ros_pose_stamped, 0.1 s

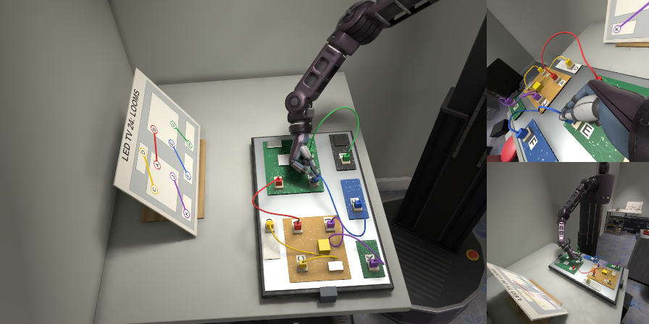R 355 -343 103, 19 87 -45, 86 -37 -36, 0, tips 12 35 106, 14 46 106, 6 38 53, -8 36 47, -18 35 43. Base. Camera 1019 -71 1040, -50 -38 -78, -55 83 -6
pose: {position: {x: 0.3555, y: -0.3428, z: 0.1028}, orientation: {x: -0.758, y: -0.387, z: -0.335, w: 0.406}}
gripper: {position: 0.0000}
thumb: {thumb_x: 0.0124, thumb_y: 0.0351, thumb_z: 0.1057}
index: {index_x: 0.0136, index_y: 0.0456, index_z: 0.1061}
middle: {middle_x: 0.0056, middle_y: 0.0380, middle_z: 0.0528}
ring: {ring_x: -0.0084, ring_y: 0.0361, ring_z: 0.0470}
little: {little_x: -0.0183, little_y: 0.0353, little_z: 0.0428}
base: {forward: 0.0000, left: 0.0000, turn_left: 0.000}

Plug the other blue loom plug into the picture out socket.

pose: {position: {x: 0.3548, y: -0.3435, z: 0.1018}, orientation: {x: -0.755, y: -0.391, z: -0.333, w: 0.408}}
gripper: {position: 0.0005}
thumb: {thumb_x: 0.0143, thumb_y: 0.0578, thumb_z: 0.0966}
index: {index_x: 0.0176, index_y: 0.0236, index_z: 0.0963}
middle: {middle_x: 0.0056, middle_y: 0.0381, middle_z: 0.0525}
ring: {ring_x: -0.0086, ring_y: 0.0360, ring_z: 0.0469}
little: {little_x: -0.0177, little_y: 0.0345, little_z: 0.0427}
